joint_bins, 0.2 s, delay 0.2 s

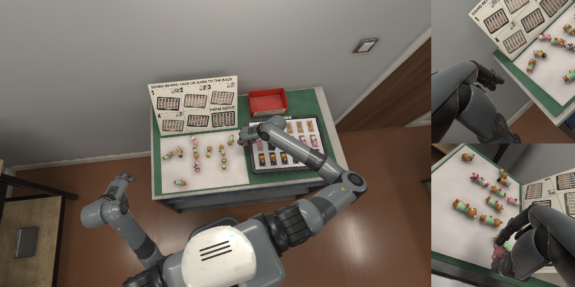R joints -1 73 -16 115 91 -52 -42, 467 -314 986, 1 0 -100, 50 87 1, 11, tips 16 27 124, 25 65 125, 6 45 63, -14 42 57. L joints -2 1 6 144 22 -109 -19, 419 249 1111, 0 -1 -100, -89 45 0, 96, tips 17 13 122, 29 -106 123, 6 -107 125, -18 -107 121. Torso joints 813. Base. Camera 129 -19 2093, 33 -13 -93, -39 -92 -1

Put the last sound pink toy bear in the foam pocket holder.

116 128 137 123 136 128 114 0 128 128 128 128 128 128 128 128 128 128 128 128 128 128 128 128 128 128 128 255 128 128 128 128 128 128 128 128 128 128 128 128 128 128 128 128
